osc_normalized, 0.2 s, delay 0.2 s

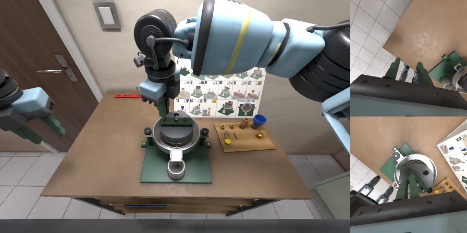R 459 35 203, 0 1 -100, 86 -50 0, 7. L 372 335 202, 0 0 -100, 44 -90 0, 44. Base. Head 0 47. Camera 182 0 478, 68 0 -73, 0 -100 0

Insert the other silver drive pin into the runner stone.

[0.000, 0.000, -0.075, 0.000, 0.000, 0.000, 0.93, 0.000, 0.000, 0.000, 0.000, 0.000, 0.000, 0.20, 0.000, 0.000, 0.000, 0.000, 0.000]
